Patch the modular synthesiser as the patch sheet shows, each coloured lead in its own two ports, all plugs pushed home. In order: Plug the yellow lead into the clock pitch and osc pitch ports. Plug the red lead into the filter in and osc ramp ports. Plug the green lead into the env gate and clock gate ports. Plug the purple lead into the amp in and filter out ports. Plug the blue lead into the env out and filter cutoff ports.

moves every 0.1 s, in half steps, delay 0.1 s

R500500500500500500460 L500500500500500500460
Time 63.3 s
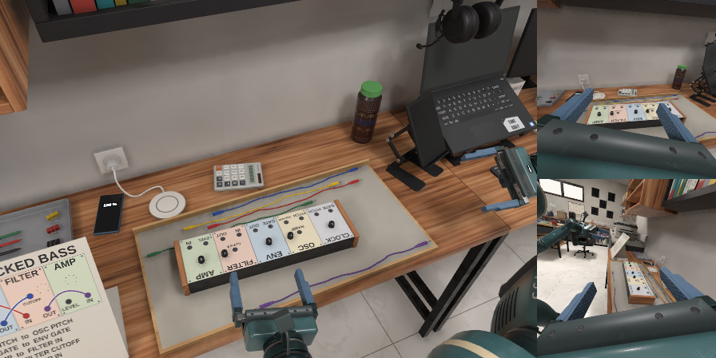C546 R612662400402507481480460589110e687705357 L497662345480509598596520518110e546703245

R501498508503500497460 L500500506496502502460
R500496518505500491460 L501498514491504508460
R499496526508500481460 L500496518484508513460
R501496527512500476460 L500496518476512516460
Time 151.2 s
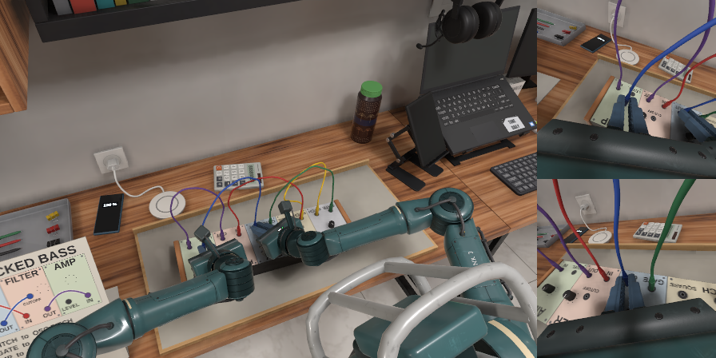C546 R491715410441550563573499569009e596669386 L462699386458557571586500550008e426650304

R500502500498500499500
R500498500500500500500 L500500500
R500496500
hold
hold
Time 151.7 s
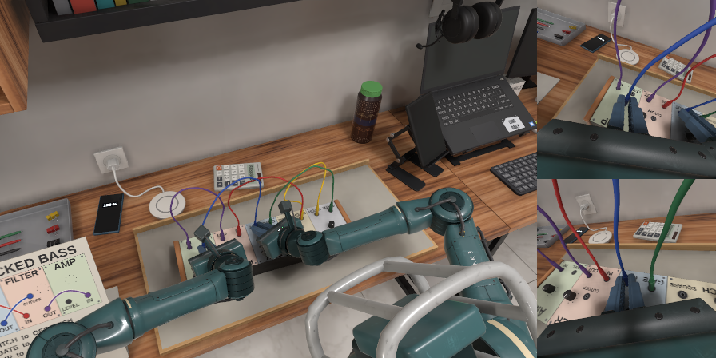C546 R491715410441550563573500569009e596669386 L462699386458557571586500550008e426650304

R500498500
R500500500500500500510
R500500500500500500507
hold
hold
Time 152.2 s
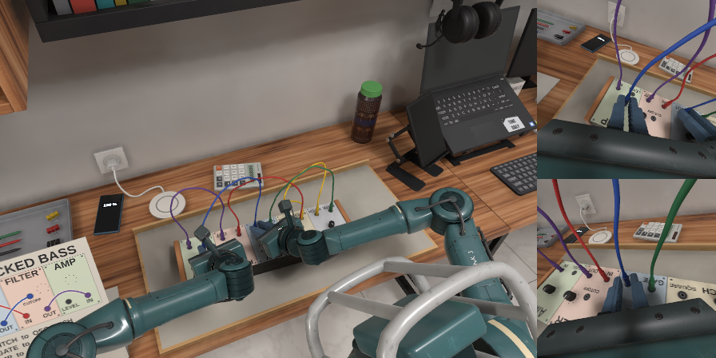C546 R491715410441550563573500569016e596669386 L462699386458557571586500550008e426650304

hold
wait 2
R514490487 L500498500
R527478472 L503496499
R541466459e532472495 L516494500
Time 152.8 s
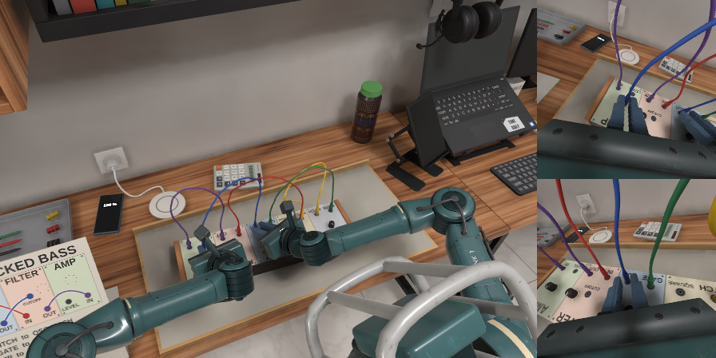C546 R493714408441550563573500569016e597668386 L462699386458557571586500550008e426650304

R554464452e543466492 L534494501
R566470456e553476491 L559496505503500499500
R570478466500500500503e563482489 L577500511
R571484471 L573506520
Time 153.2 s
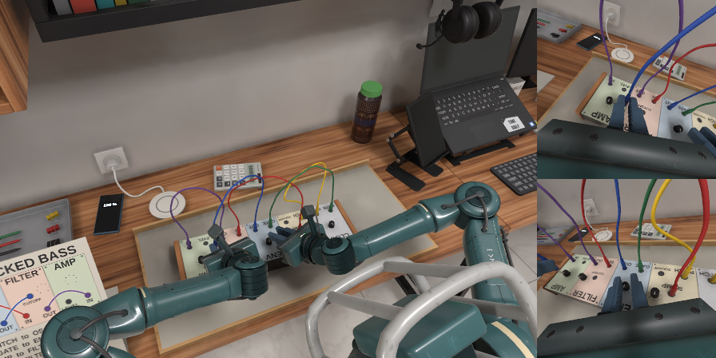C546 R505707399441550563573500569016e606663385 L471698387459556572586499550008e430648309

R571486471500500500503 L556510531
R567486473 L521518541
R559486476 L492526544
R546488480 L483526530
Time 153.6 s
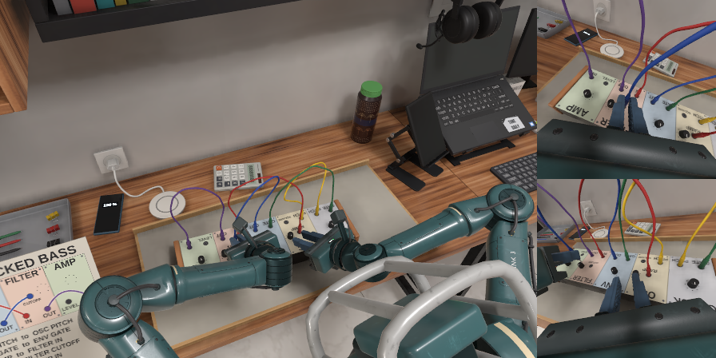C546 R520704393440550563573500569020e621661382 L479701394458556571586500551008e439647321

R533492486e531492485 L493520512e502506505
R520496493 L499514502
R509498496
hold
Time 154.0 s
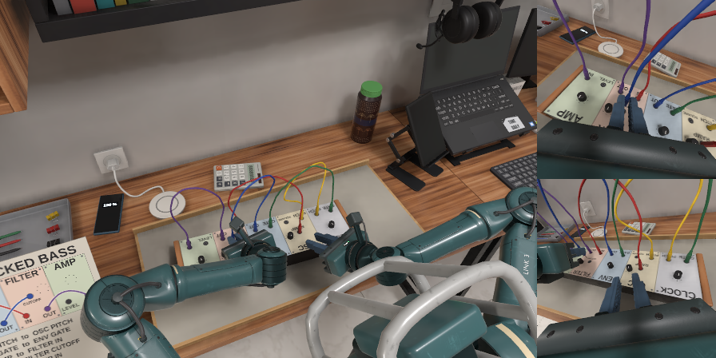C546 R526702390441550563573500569020e629660379 L478704397459556572586499550008e439649322

hold
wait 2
L503504499
L504508497502500501500
L504512497
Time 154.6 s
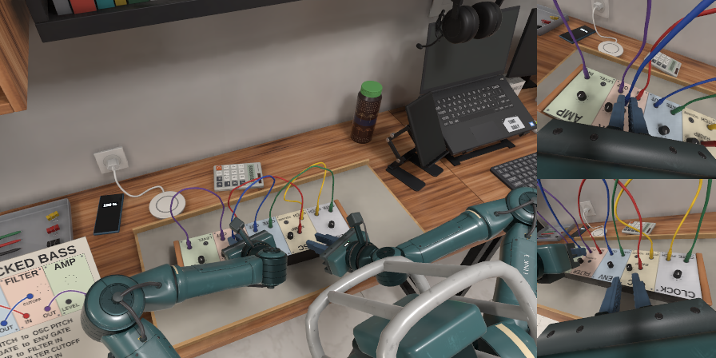C546 R526702390441550563573500569020e629660379 L478705396459556572586499550008e439650323

L501514498
L501514498
L500514500
L500514500
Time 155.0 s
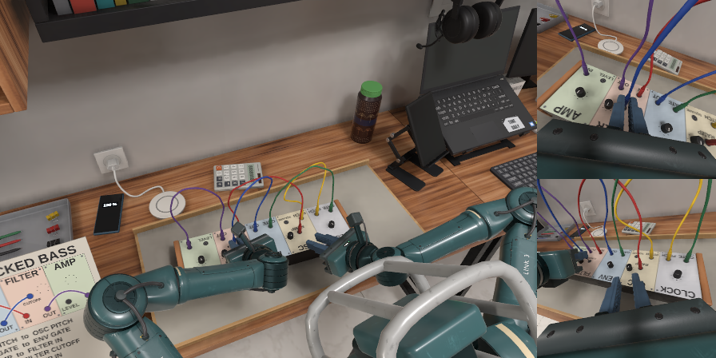C546 R526702390441550563573500569020e629660379 L479708396458555572586499550008e439651324

L500512500
L500510500
hold
hold
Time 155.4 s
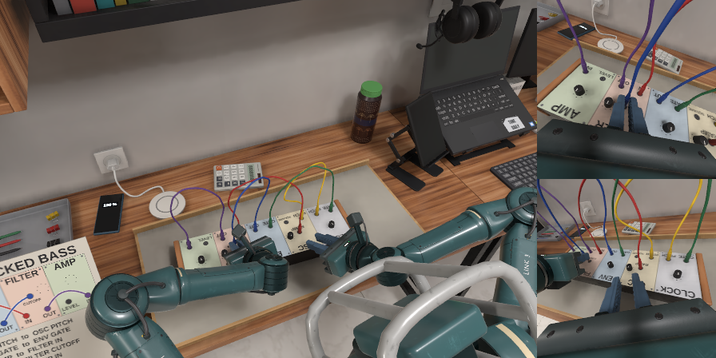C546 R526702390441550563573500569020e629660379 L479709396458555572586499550008e439652325

hold
L500514500497500498500
L501524498495500497500
L501528498495500497500
L501530498
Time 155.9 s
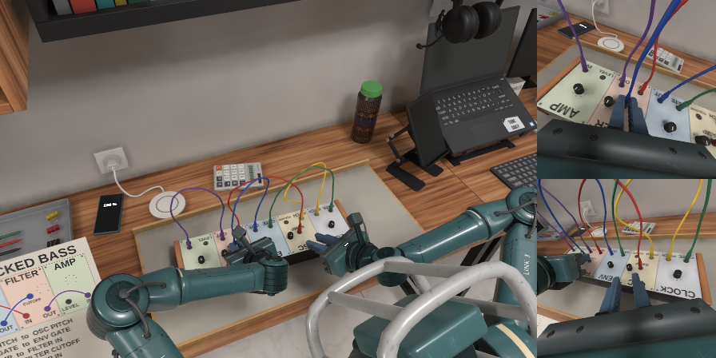C546 R526702390441550563573500569020e629660379 L479710396458555572586499551008e439653325

R501502503 L499530497493502496500
L499524497493502496500
hold
hold
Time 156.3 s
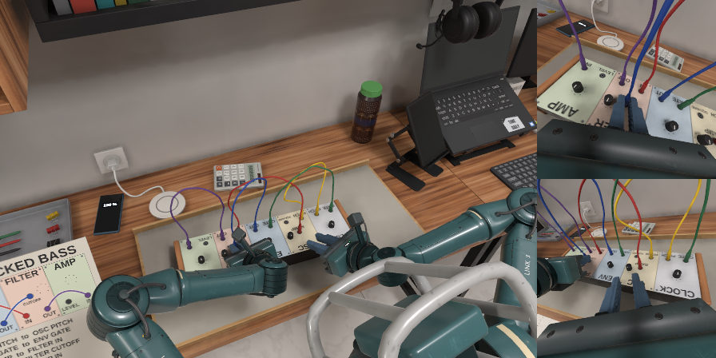C546 R526702390441550563573500569020e629660379 L479712396458555573586499550008e439654325

L501526498
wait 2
L501516498494500499500
L500508500496500500500e503492499
L500502500498502499500
L500496500
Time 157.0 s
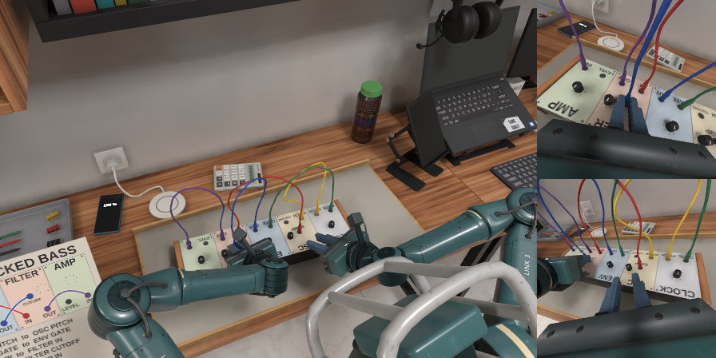C546 R526702390441550563573500569020e629661379 L479712396458555572586499551008e439654325

L500496500500500500500
hold
hold
hold
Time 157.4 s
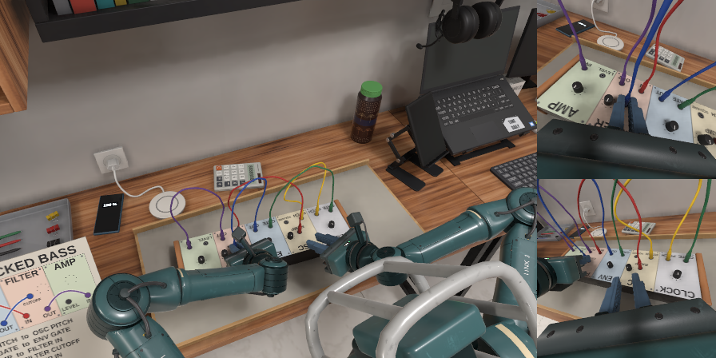C546 R526702390441550563573500569020e629660379 L479712396458555572586499550008e439653325

L500498500500500500510
L500498500500500500505
hold
hold
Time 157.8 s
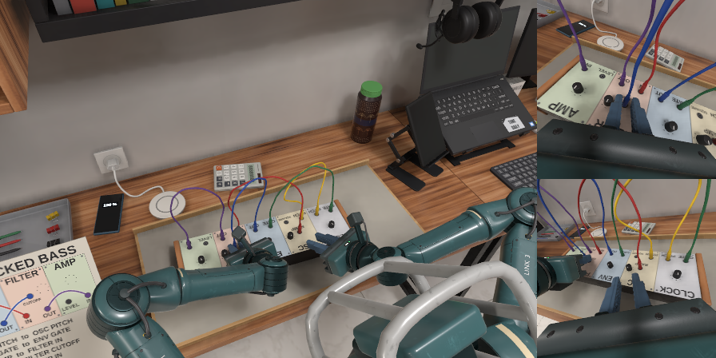C546 R526702390441550563573500569020e629660379 L479711396459555572586499550013e439653325

hold
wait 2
L508490486
L516478472
L524466456
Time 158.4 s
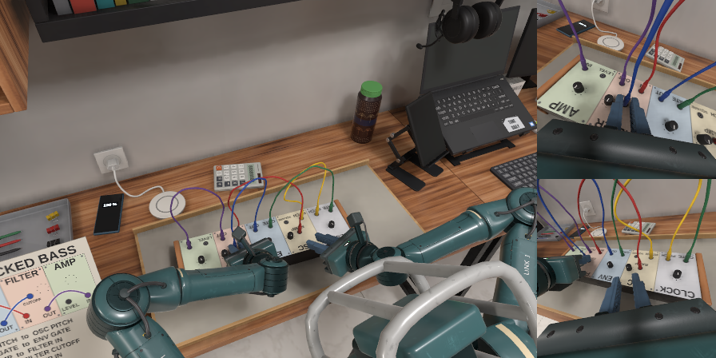C546 R526702390441550563573500569020e629660379 L479711396458555572586499550013e439653325

L530458446
L535454442e514464492
L534454443500500500506e517460491
L529454452
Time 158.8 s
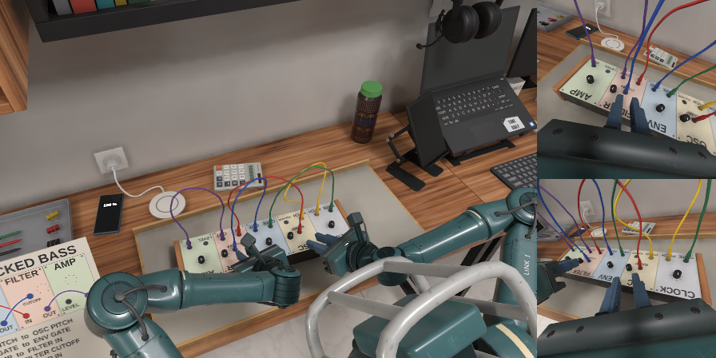C546 R526702390441550563573500569020e629660379 L485702384459555572587499550013e441647323

L523454463
L516462475
L510474483
L505484491
